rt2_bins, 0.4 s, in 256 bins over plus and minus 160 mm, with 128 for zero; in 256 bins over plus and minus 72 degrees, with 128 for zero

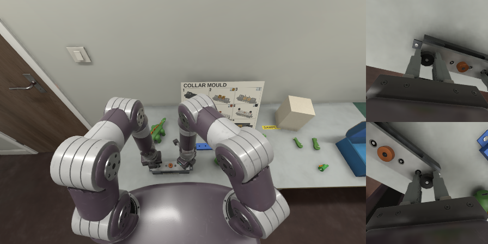R 315 -27 62, -1 0 -100, 73 -68 -1, 28. L 316 144 63, 0 0 -100, 12 -99 0, 28. Base. Camera 14 1 906, 57 -2 -82, -3 -100 0

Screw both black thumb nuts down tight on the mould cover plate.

0 128 128 128 129 128 128 128 128 128 128 129 128 128 104 128 128 128
